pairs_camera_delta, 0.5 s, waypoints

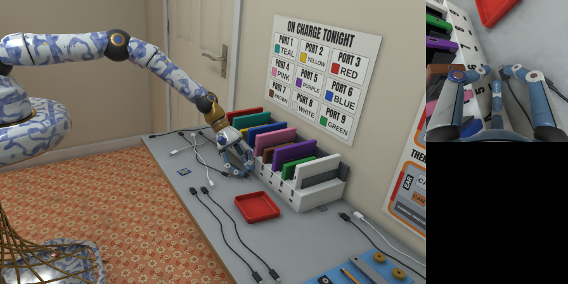R 109 86 1023, 51 86 -6, -57 39 72, 27, tips 0 -22 147, 19 11 147, -19 11 147. Base. Camera 1367, 4 -88 -47

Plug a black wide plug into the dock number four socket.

position x=+1 y=+11 z=+5 rotation rx=+0.1 ry=+0.2 rz=-0.4 grip=-1 thumb thumb_x=+0 thumb_y=+2 thumb_z=+0 index index_x=-1 index_y=-1 index_z=+0 middle middle_x=+1 middle_y=-1 middle_z=+0
